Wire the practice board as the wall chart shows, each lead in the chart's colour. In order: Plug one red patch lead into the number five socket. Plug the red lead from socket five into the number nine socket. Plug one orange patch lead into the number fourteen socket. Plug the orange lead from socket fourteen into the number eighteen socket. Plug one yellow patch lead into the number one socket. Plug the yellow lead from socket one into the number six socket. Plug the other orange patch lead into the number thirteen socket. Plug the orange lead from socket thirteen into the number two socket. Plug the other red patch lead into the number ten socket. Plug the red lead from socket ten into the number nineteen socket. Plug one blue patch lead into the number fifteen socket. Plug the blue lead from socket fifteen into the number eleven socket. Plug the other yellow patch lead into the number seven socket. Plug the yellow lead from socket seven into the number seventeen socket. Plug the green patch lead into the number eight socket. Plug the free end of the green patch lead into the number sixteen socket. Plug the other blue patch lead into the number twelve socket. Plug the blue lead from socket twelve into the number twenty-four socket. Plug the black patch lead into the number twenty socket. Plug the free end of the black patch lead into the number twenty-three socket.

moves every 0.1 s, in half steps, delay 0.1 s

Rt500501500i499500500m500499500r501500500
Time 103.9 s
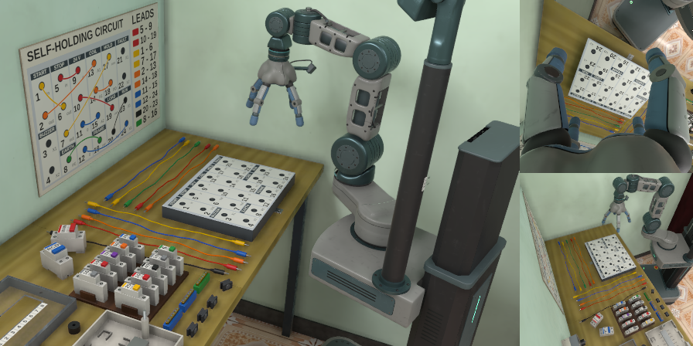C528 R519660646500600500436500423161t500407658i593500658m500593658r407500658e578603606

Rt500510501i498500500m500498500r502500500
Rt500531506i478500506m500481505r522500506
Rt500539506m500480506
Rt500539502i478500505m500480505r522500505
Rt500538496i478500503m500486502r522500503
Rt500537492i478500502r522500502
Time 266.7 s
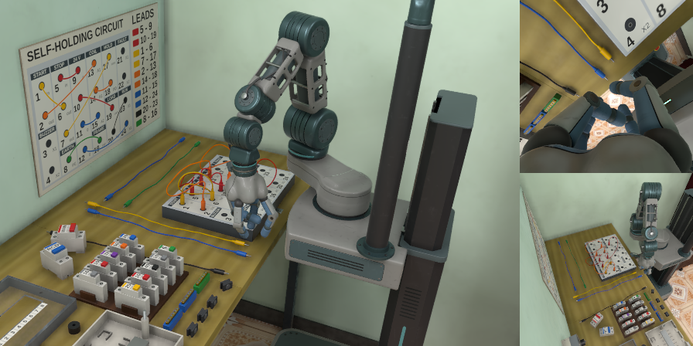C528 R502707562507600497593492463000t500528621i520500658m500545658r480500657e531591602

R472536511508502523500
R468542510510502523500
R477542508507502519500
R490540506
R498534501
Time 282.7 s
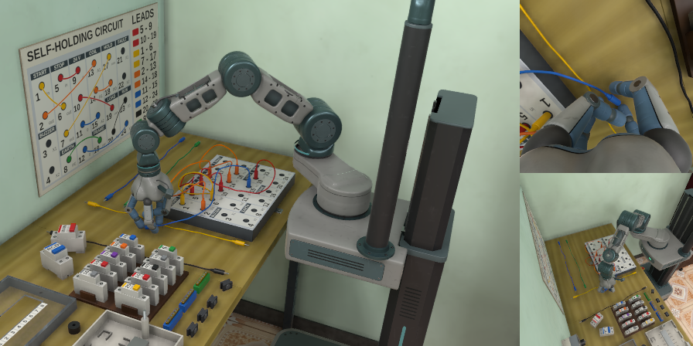C528 R441723587510600498401510512000t500528621i520500657m500545657r480500657e492618603

hold
Ri492500500r508500500
Ri488500497m500495500r513500497
Ri487500496m500491500r513500496
Ri487500495m500488500r513500495
Ri485500493m500487499r514500493
Ri485500492m500487498r516500491
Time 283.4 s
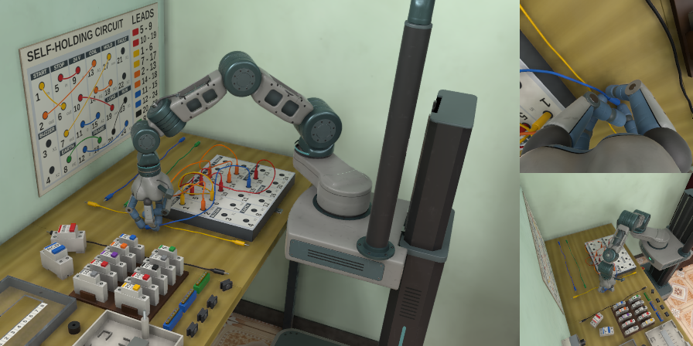C528 R441723587509600498401509512000t500528621i511500656m500542658r489500656e492618603

Rm500486497
Rm500486496
Rm500488496
Rm500490496
hold
hold
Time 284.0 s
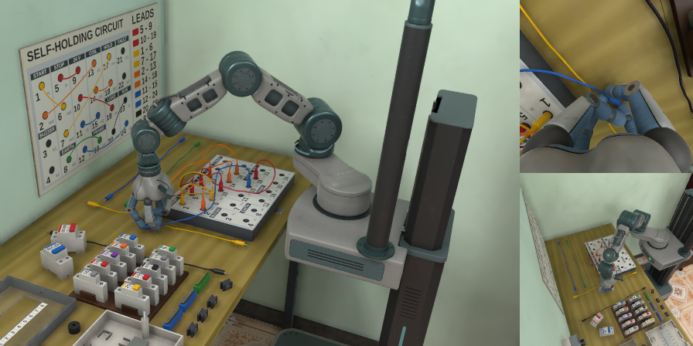C528 R441723587509600498401510512000t500528621i510500656m500542658r490500656e492618603

hold
R504486501
R507466504500502500500
R513436507501508502500m500501501
R519412513501516502500m500509503
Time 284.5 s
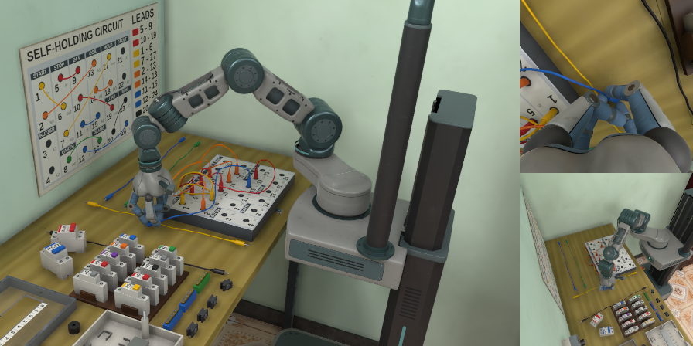C528 R442716588509600499401509514000t500528621i510500656m500535656r490500656e496614604

R530396520501522502500m500515504
R539392525499524502500m500517503
R548404531499526502500m500503500
R558422538501528502500m500495499
R574452549502528501500
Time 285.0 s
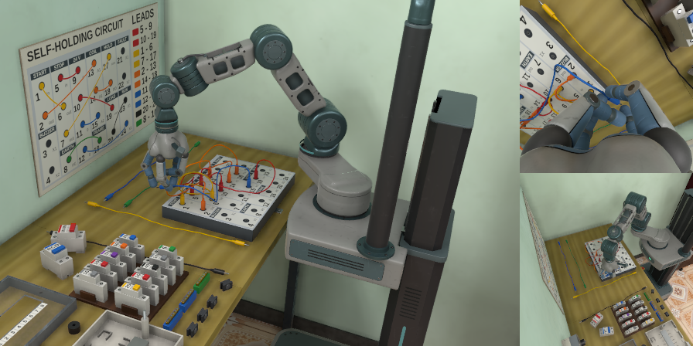C528 R453691595505600498407505536001t500528621i510500656m500548659r490500656e515599611

R588476557502526501500
R597490565501526502500
R600496566501528502500
R602500566502528501500
R599502564502526501500
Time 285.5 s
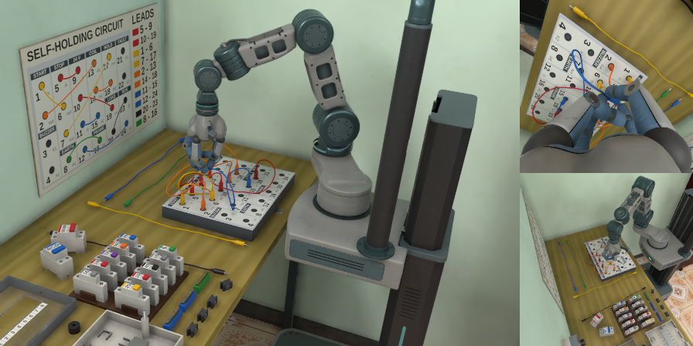C528 R478688611502600498419502558000t500528621i510500656m500543658r490500656e542591619

R592506560502526501500
R581512553502524501500
R558518538502518501500
R533518523502510501500
R514510510
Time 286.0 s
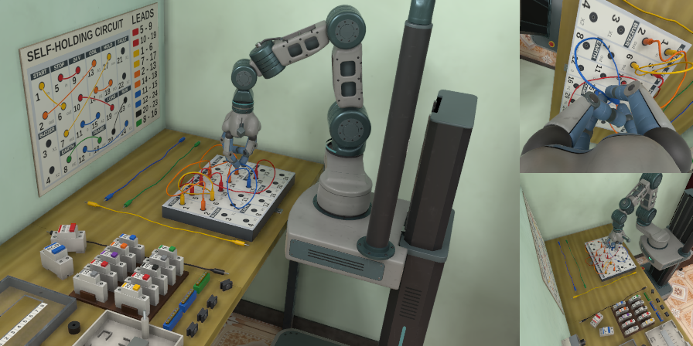C528 R497691623500600500431500572000t500528621i510500656m500543658r490500656e559589621

R505502503501502498500
R500500500
hold
hold
hold
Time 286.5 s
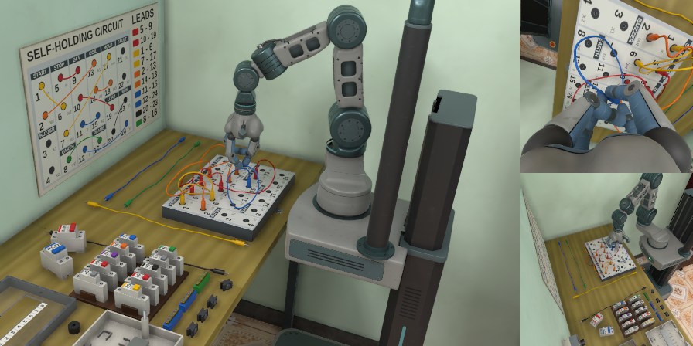C528 R497692624500600500432500573000t500528621i510500656m500543658r490500656e558589621

R505500495489500489500e484512504
R509500488473500476500
R516502486462500465500
R517502484454500457500
R519506482452500454500
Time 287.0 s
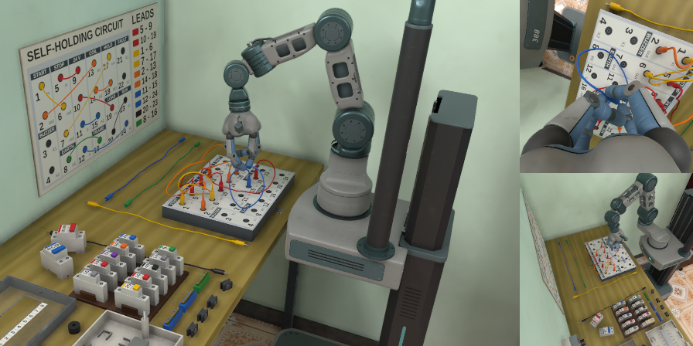C528 R501692620523594476436534569000t500528621i510500656m500543658r490500656e546594627

R519514484455500459500
R514536487468500471500
R509558490483500485500
R508560494
R505550497
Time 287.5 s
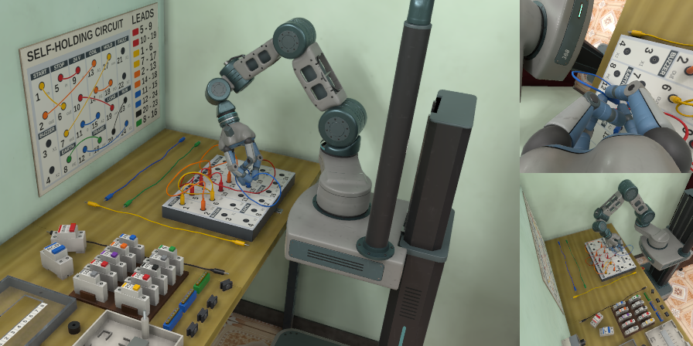C528 R505701616542579455446562557000t500528621i510500656m500543658r490500656e527604638

R500538500500500500500
R498528499
R498516499
R500508500
R497502505
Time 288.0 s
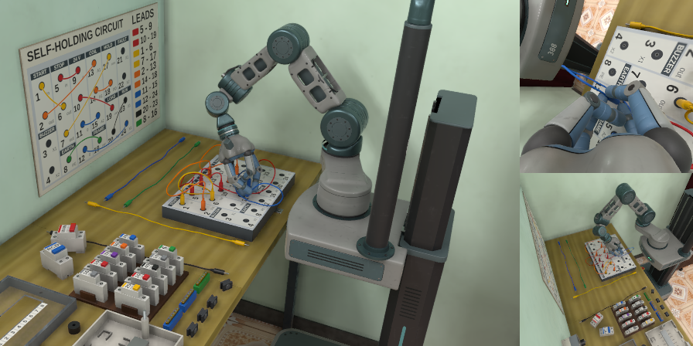C528 R505708616542579455446562557000t500528621i510500656m500543658r490500656e524607638

R491500510
R489500511
R489502511
R489502510
R491502510
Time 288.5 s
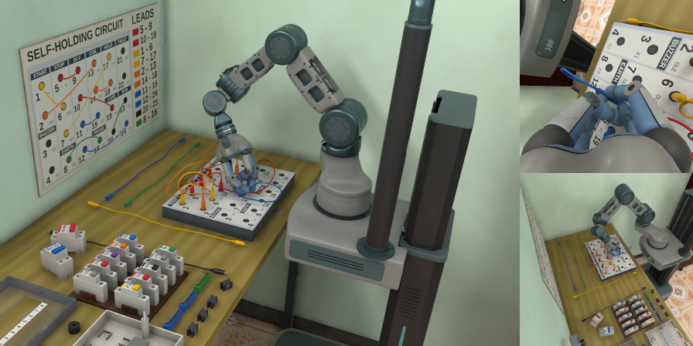C528 R502708619542579455446562557000t500528621i510500656m500543658r490500656e522608640

R494502507m500498499
R495502505m500497498
R494498507497500497500
R494496509493500494500m500500499
R491498510490500489500m500501501
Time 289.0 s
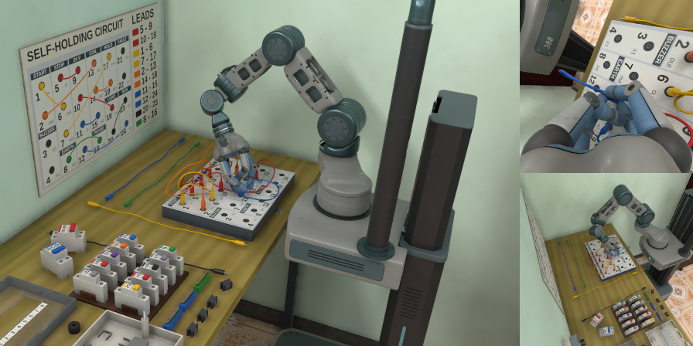C528 R500708621544577453447564556000t500528621i510500656m500539657r490500656e520610642

R489498511489500489500
R486498513490500491500
R488498513493500494500
R491500510502500501500
R492500508508500508500
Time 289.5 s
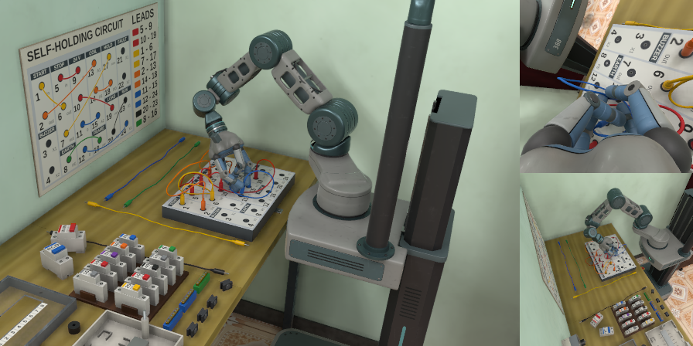C528 R498707624548571449451570552000t500528621i510500656m500540658r490500656e513614646

R495500505511500511500
R498502501510500509500
R501506498510500509500
R501510498511500511500e532492482
R503512497511500511500e532496482
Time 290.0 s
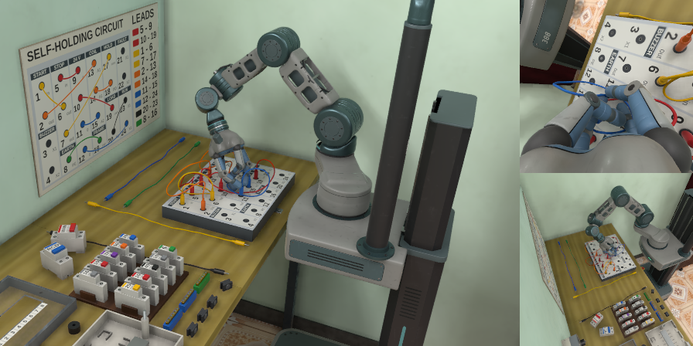C528 R497708624542580456445560558000t500528621i510500656m500540658r490500656e520610642

R503514497511500511500
R501514498512500509500
R500514500510500509500
hold
hold
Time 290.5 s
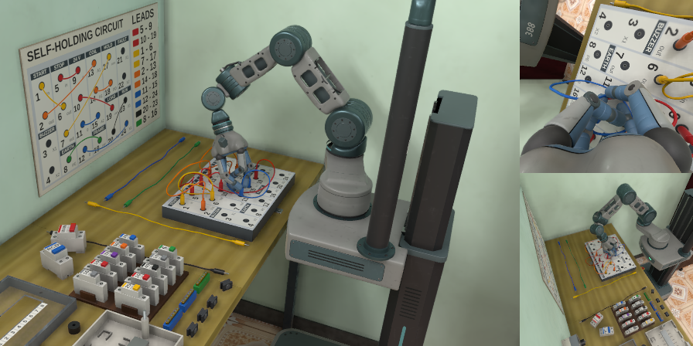C528 R497709624535586463441551562000t500528621i510500656m500540658r490500656e526608638

hold
R501506498
R501498498
hold
hold
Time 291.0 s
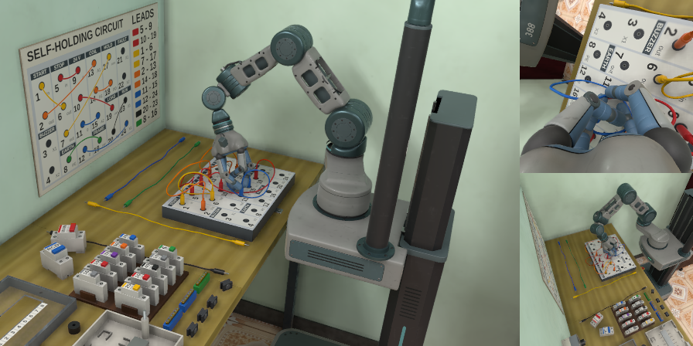C528 R497709624535586463441551562000t500528621i510500656m500540658r490500656e526607638

Ri505500499m500505500r496500499
Ri508500500r492500500
Ri508500500r492500500
Ri508500500r492500500
Ri507500500m500502500r493500500
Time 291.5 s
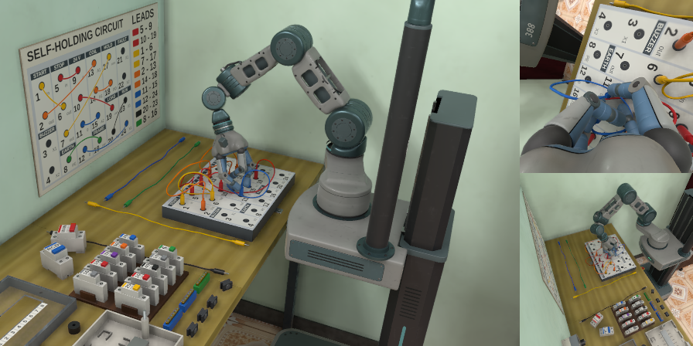C528 R497709624535586463441551562000t500528621i518500655m500544658r482500656e526607638

Ri503500501m500504500r496500501
Ri501500501m500502500r499500501
Rm500503500
Ri499500500m500504500r501500500
hold
Rm500505501
R500500500
R500498500m500505501
R500486500
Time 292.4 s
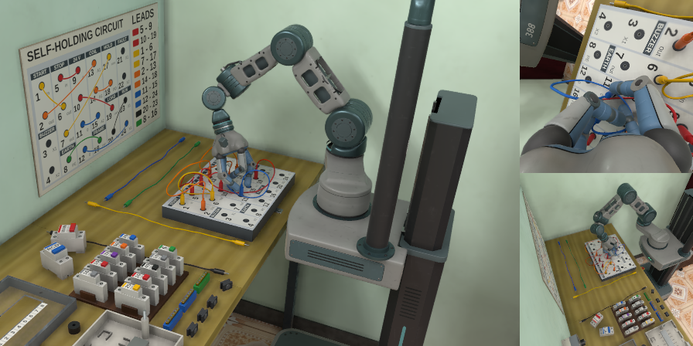C528 R497709624535586463441551562000t500528621i520500656m500546658r479500656e526607638

R500474500501504502500
R500472500507514506500m500499500
R502476499512526509500i500500501m500497500r501500501
R504484499519538513500
R505494497525546515500
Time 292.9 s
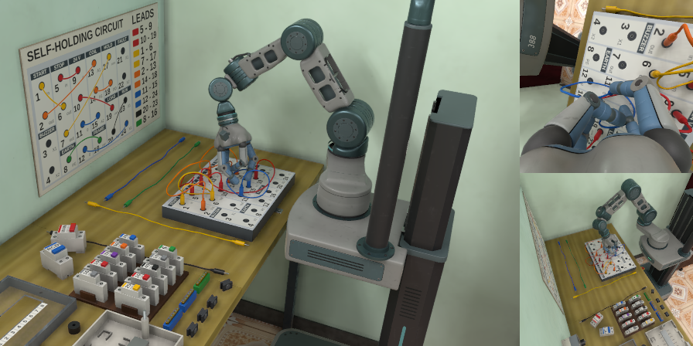C528 R497703624523591466450541576000t500528621i521500657m500547658r480500657e536600634

R505498497527550513500m500498500
R503504497526548511500
R501520498519532507500
R500534500511516505500
R500538500504506501500
